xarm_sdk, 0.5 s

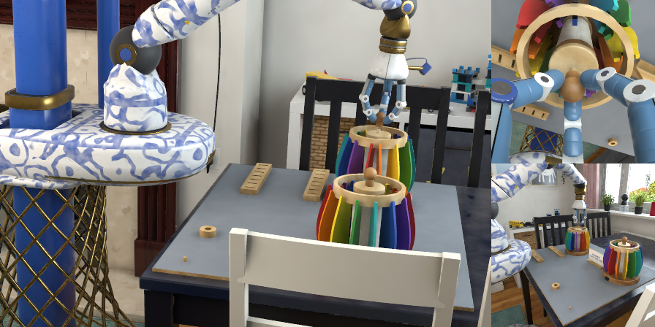R 595 144 217, -7 1 -100, -8 -100 0, 19, tips 0 -18 146, 14 8 146, -16 9 146. Base. Camera 632 -1666 640, -18 94 -29, 98 20 4
arm.set_servo_cartesian([595.1, 144.3, 216.9, 180.0, 4.0, -4.5])
arm.set_gripper_position(113)
arm.move_thumb(0.0, -18.1, 146.2)
arm.move_index(14.4, 7.7, 146.3)
arm.move_middle(-15.8, 8.6, 146.2)
base.move(0.0, 0.0, 0.0)

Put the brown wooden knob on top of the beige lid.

arm.set_servo_cartesian([594.6, 144.2, 208.0, 180.1, 3.8, -4.5])
arm.set_gripper_position(26)
arm.move_thumb(0.0, -11.8, 143.3)
arm.move_index(6.1, 3.0, 142.2)
arm.move_middle(-6.7, 3.3, 142.2)
